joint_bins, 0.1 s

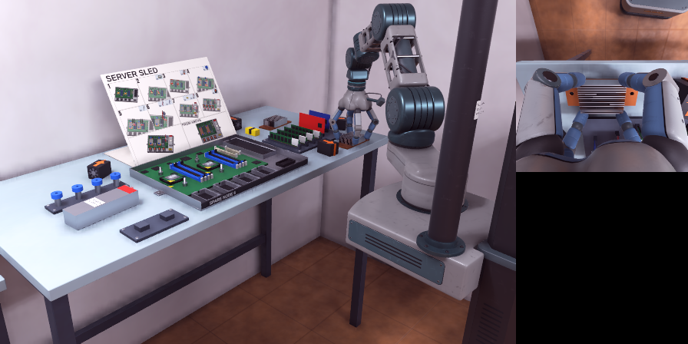R joints 36 -4 37 89 0 54 -83, 564 -334 29, 0 0 -100, 63 77 0, 79, tips 0 -49 157, 48 0 157, 0 49 157, -49 0 157. Torso joints 581. Base. Camera -467 972 584, 70 -60 -39, -65 -76 0

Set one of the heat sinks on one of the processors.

127 128 123 127 128 134 132 102 128 128 128 128 128 128 128 128 128 128 128 128 128 128 128 128
